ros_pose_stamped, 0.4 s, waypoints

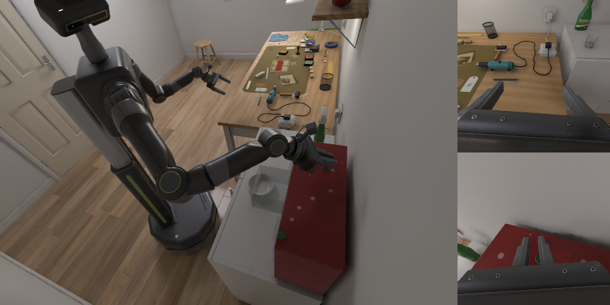R 603 -667 1133, 79 -31 -52, -36 -93 0, 16. L 621 250 950, 67 -53 -52, -67 -73 -11, 110. Camera 212 -964 1665, 18 67 -72, 90 -41 -15
right_pose: {position: {x: 0.6025, y: -0.6671, z: 1.1333}, orientation: {x: 0.858, y: -0.162, z: 0.479, w: 0.090}}
right_gripper: {position: 0.0159}
left_pose: {position: {x: 0.6206, y: 0.2502, z: 0.9501}, orientation: {x: 0.801, y: -0.340, z: 0.474, w: 0.132}}
left_gripper: {position: 0.1100}

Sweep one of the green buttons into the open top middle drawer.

right_pose: {position: {x: 0.6001, y: -0.6738, z: 1.1237}, orientation: {x: 0.855, y: -0.176, z: 0.477, w: 0.099}}
left_pose: {position: {x: 0.6205, y: 0.2502, z: 0.9502}, orientation: {x: 0.801, y: -0.340, z: 0.475, w: 0.133}}
